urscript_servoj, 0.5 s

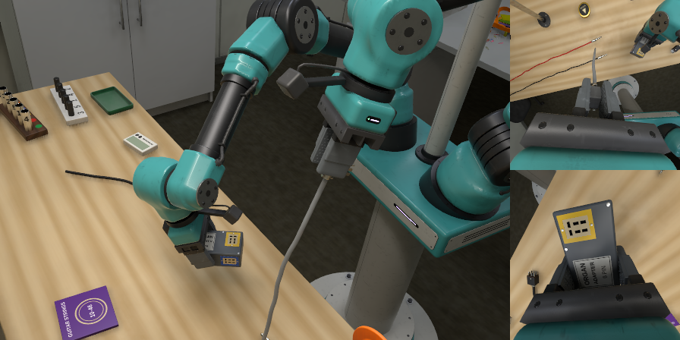R joints -25 67 67 0 70 60, 651 75 93, -38 15 -91, 51 86 -7, 60. L joints -12 10 103 -29 56 5, 574 300 448, 31 2 -95, -29 -95 -11, 17. Camera 922 701 836, -40 -68 -62, -89 46 7
servoj([-0.4285, 1.1664, 1.1768, -0.0002, 1.2279, 1.0489]) # right
rq_move(93) # right
servoj([-0.2134, 0.1814, 1.7929, -0.5021, 0.9790, 0.0905]) # left
rq_move(208) # left

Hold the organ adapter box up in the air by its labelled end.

servoj([-0.4764, 1.1388, 1.0769, 0.2386, 1.5785, 1.4563]) # right
rq_move(120) # right
rq_move(255) # left
